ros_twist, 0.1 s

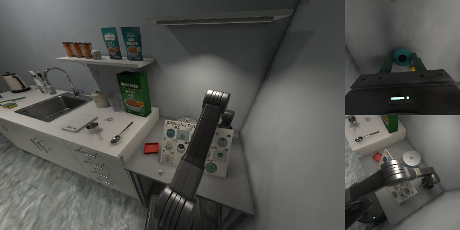R 607 -361 33, 0 0 -100, 28 96 0, 51. Base. Camera -79 2 720, 82 4 -57, 5 -100 0

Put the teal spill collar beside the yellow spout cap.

twist: {linear: {x: -0.001, y: 0.001, z: -0.035}, angular: {x: 0.00, y: 0.00, z: 0.00}}
gripper: {position: 0.041}
cmd_vel: {linear: {x: 0.000, y: 0.000}, angular: {z: 0.00}}
